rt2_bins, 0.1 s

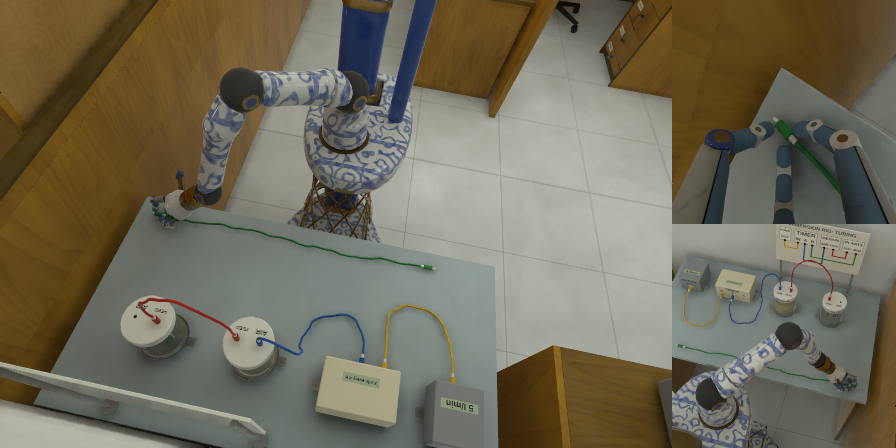R 376 -509 24, 0 -73 -68, 0 68 -73, 26, tips 0 -21 146, 18 11 147, -18 10 147. Base. Camera 951 82 1102, -52 -4 -85, -19 98 7

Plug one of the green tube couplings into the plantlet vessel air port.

0 128 128 126 128 128 128 209 128 128 128 128 128 128 128 128 128 128 128 128
